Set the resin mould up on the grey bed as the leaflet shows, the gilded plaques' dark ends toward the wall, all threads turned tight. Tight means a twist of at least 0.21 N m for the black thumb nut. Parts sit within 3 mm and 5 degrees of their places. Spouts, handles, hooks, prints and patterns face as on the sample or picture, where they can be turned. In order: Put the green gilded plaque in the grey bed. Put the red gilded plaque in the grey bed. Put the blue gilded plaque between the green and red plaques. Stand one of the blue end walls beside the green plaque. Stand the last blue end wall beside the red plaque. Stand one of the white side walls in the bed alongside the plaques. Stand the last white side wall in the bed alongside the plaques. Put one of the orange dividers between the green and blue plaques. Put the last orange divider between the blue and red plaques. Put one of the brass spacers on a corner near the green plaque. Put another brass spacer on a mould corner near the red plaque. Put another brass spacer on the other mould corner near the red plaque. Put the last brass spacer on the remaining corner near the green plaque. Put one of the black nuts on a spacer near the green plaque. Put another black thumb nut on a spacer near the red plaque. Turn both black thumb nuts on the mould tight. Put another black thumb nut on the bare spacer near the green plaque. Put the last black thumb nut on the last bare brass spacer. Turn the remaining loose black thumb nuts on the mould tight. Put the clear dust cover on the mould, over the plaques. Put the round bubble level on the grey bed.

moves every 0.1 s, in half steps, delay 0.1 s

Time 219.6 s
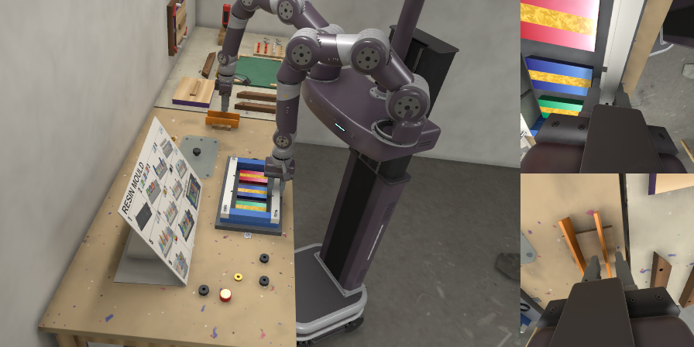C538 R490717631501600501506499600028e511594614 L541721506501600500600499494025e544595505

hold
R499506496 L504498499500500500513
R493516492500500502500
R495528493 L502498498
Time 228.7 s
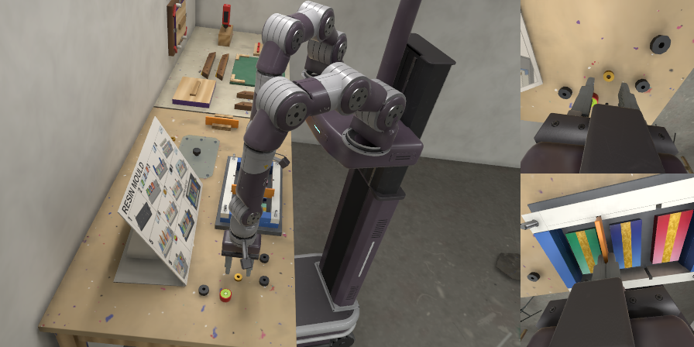C538 R520715497500600500505500600005e528588508 L512721423500600500600500493044e525596431

R502510500
R502510502
R500508502
R500508502
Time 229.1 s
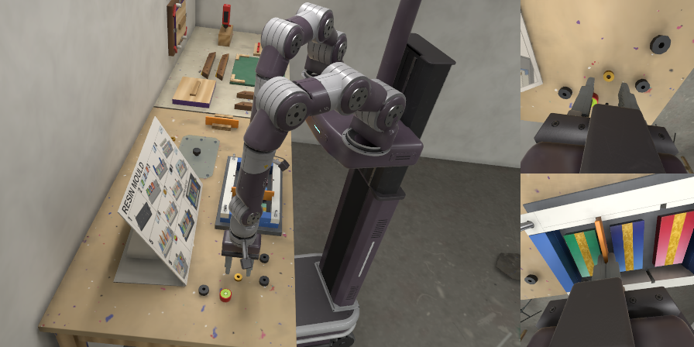C538 R520718497500600500505500600005e527591507 L512721423500600500600500493044e525596431

R502510502
R502510502
R502508500
R502508500
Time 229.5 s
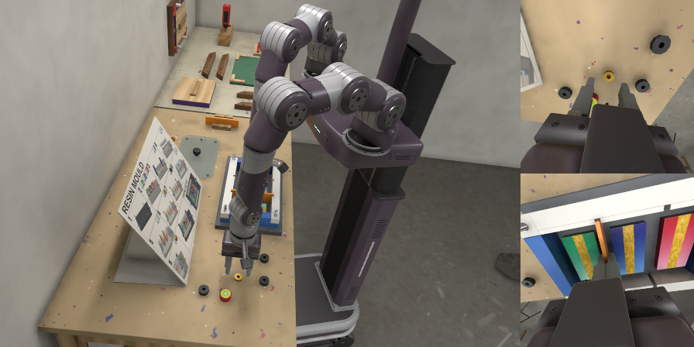C538 R520720497500600500505500600005e527593507 L512721423500600500600500493044e525596431

R502510502
R502508502
R502504502
hold
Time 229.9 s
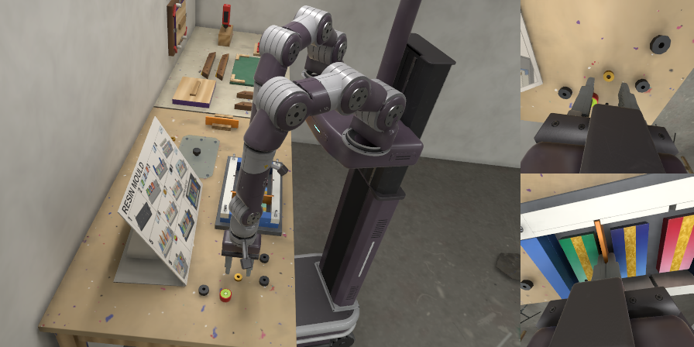C538 R520722497500600500505500600005e527595506 L512721423500600500600500493044e525596431

R502498502
hold
hold
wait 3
R502498500500500498513 L503506505
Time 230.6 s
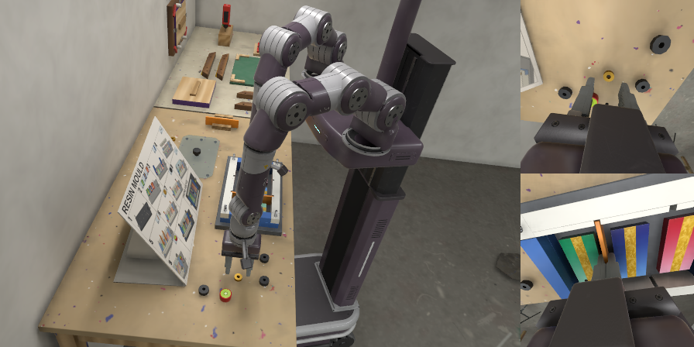C538 R520722497500600500505500600005e527595506 L512721423500600500600500493044e525596431

L505512507
L505516507
R501498504 L505514507
R501486504 L503508505
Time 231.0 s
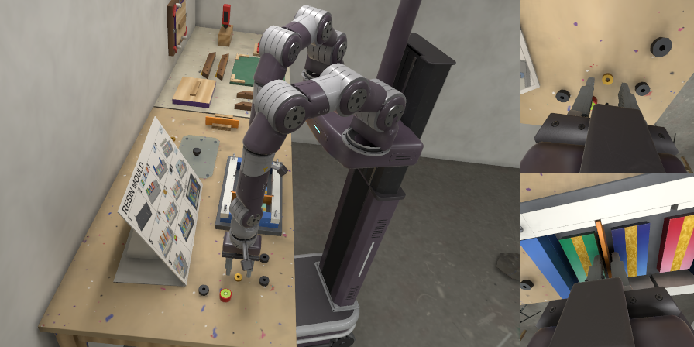C538 R520722497501600500505500600018e527595506 L513724424500600500600500493044e525598432

R501474504
R500466510
R497464522 L502498502500498500500
R490464547
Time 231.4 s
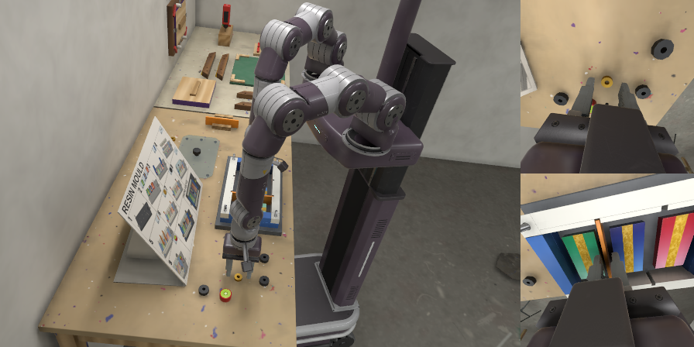C538 R520718498501600500505500600018e527591508 L513725424500600500600500493044e524599432

R482464576500502500500
R476464601
R475462617500502500500
R476464624
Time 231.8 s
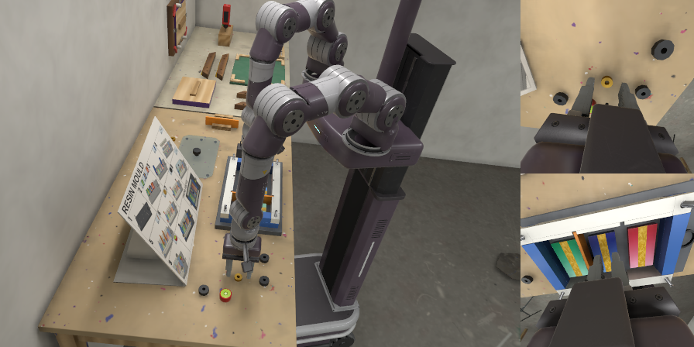C538 R516709512501600500506500600018e523582520 L513725424500600500600500494044e524599432

R476468624500502500510
R476482620
R475496617
R471506618
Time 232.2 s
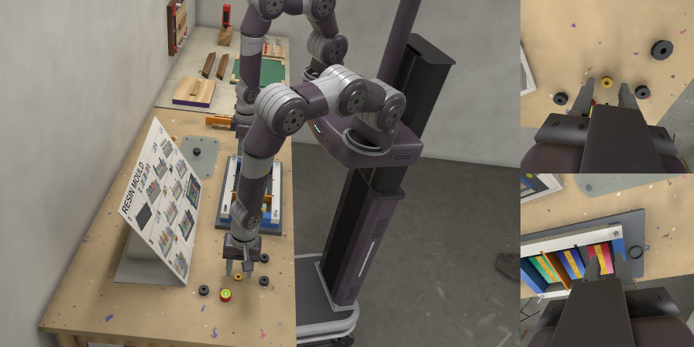C538 R509703538501600500507500600028e515575541 L513725424500600500600500494044e524599431

R466510622
R465512625502498500500
R463512627
R462512629
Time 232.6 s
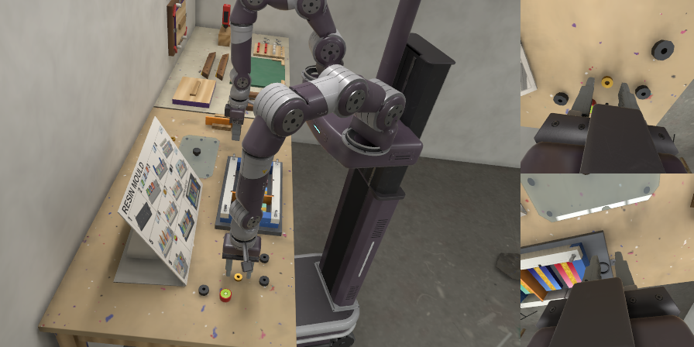C538 R503706564501600499507501600028e508578564 L513725424500600500600500494044e524599431

R463512627
R460512629
R461514627
R464516621
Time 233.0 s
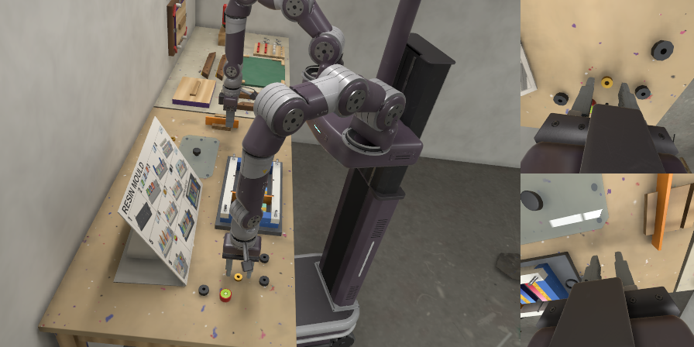C538 R496709591501600500506500600028e504582588 L513725425500600500600500494044e524599431

R472516611
R480518586
R486520556 L502498500
R494522529
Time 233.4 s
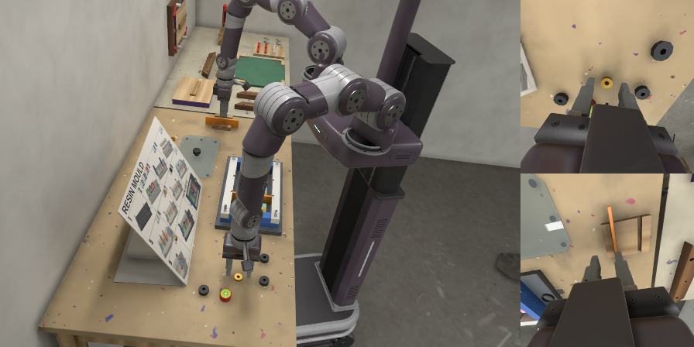C538 R489713613501600499506501600028e507588603 L513725425500600500600500494044e524599431

R498522510502498500500
hold
R502502498
hold
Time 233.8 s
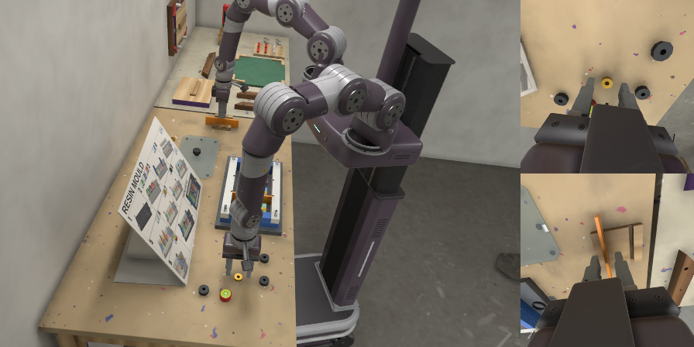C538 R488718617501600500506500600028e507593605 L513725425500600500600500494044e524599432

hold
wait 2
L502500498
R500498498 L503500497
hold
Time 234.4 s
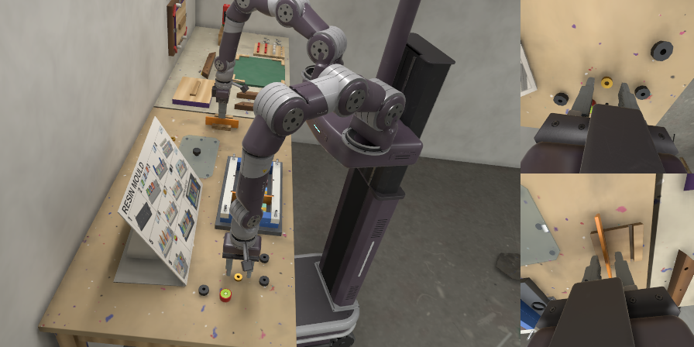C538 R488718617501600500505500600028e507593605 L513725425500600500600500494044e524599432

hold
hold
R503506497500500502500 L502506500
R503516495 L502516498
R501526494 L500520498500502500500
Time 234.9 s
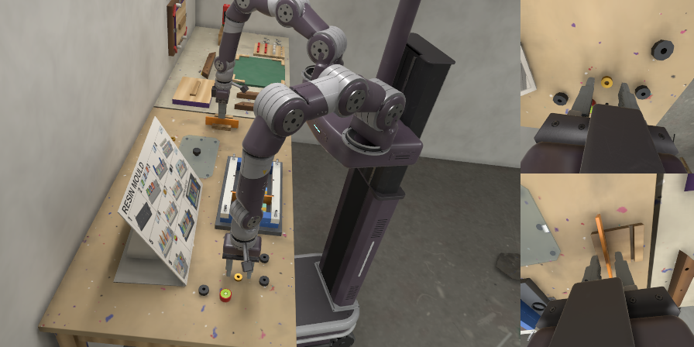C538 R488718616500600500506500600028e507594605 L513726425500600500600500494044e524600431

R501530496 L500516500
R502526498 L502512500
R504520501500500502472 L502508498500500502460
R502510500 L502504500500500502460
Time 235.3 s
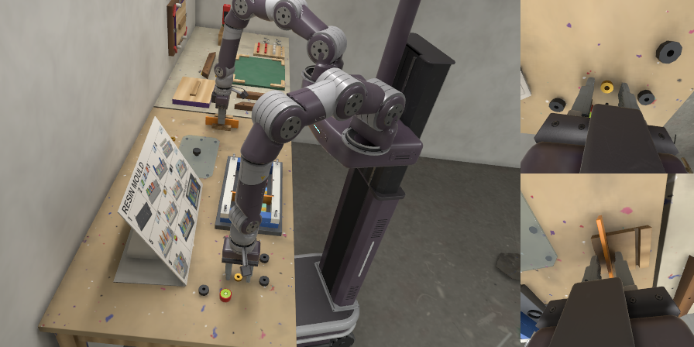C538 R488725616500600500505500600028e505599605 L513730424500600500600500493044e524604431

L502500500500500500467
hold
R502496500 L502496500
R502486500 L502486500
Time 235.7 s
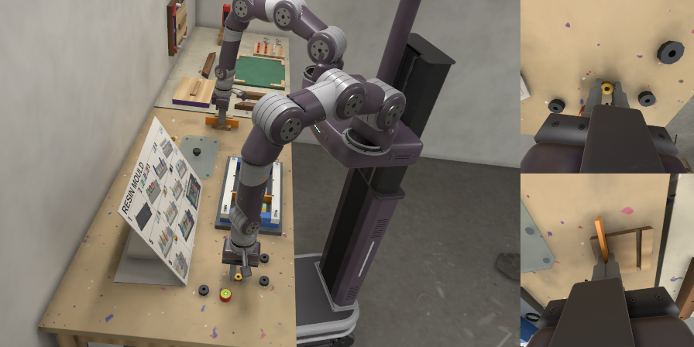C538 R488726616500600500506500600005e505601606 L513730424500600500600500493021e524605431

R502470498 L502476502500498500500
R504452489 L498466518500492500500
R509438475 L492458537502486500500
R520436443 L484450566502478500500
